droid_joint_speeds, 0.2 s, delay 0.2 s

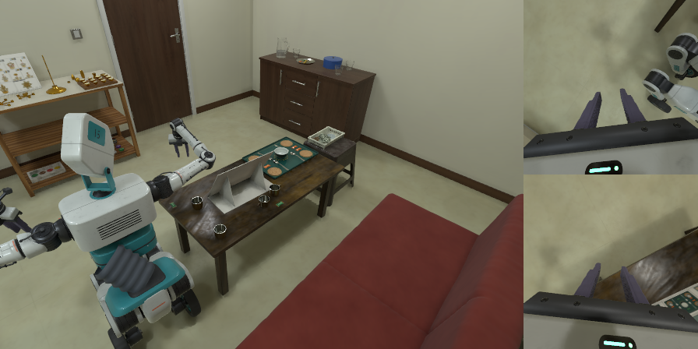R joints 72 78 -49 88 75 -101 38, 461 -562 202, 21 -14 -97, -56 -83 0, 48. L joints 107 90 -81 129 108 -95 -3, 335 329 218, 18 -19 -97, -71 -71 0, 45. Torso joints 27. Base. Camera -1081 147 1245, 60 -54 -59, -66 -75 2

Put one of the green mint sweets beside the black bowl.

[-0.04, 0.77, 0.09, 0.24, 0.33, 0.04, 0.00, 0.63, 0.00, 0.00, 0.00, 0.00, 0.00, 0.00, 0.00, 0.65, 0.000, 0.000, 0.000, 0.00]
